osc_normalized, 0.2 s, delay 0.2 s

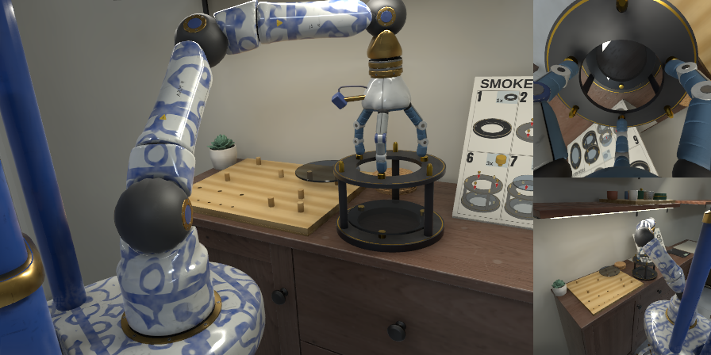R 515 -52 158, 2 0 -100, 85 53 1, 118, tips 0 -67 146, 59 32 147, -57 33 149. Base. Camera -160 -634 431, 53 78 -33, 81 -58 -9

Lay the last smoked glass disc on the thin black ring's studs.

[0.055, 0.170, 0.056, 0.000, 0.000, 0.000, -0.66, 0.000, 0.000, 0.000, 0.000, 0.000, 0.000, -0.010, 0.010, -0.008, 0.000, 0.000, 0.000]
